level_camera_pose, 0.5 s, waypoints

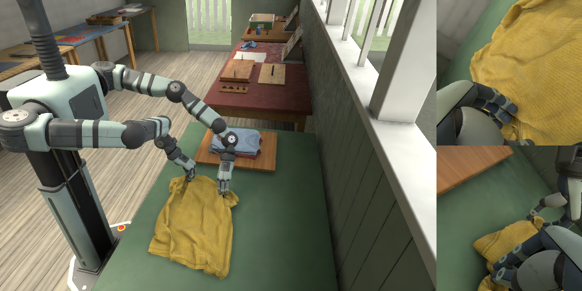R -137 780 881, 2 100 -1, 95 -2 -32, 0, tips 13 34 105, 18 43 106, 5 42 106, -11 38 103. L 3 781 804, 1 100 -6, 21 6 98, 34, tips 13 -17 105, 18 -65 106, 3 -61 105, -11 -62 102. Base. Camera 1610, -1 58 82, 100 2 0
R466695470502600499595498468000t500500500i500500500m500500500r500500500 L501695451501600494521506598034t500500500i500500500m500500500r500500500 B500500500

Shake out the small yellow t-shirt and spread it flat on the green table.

R466696470506600498598494480000t506538476i497477488m499489494 L502696452500599487512512599033i500503499m501500499
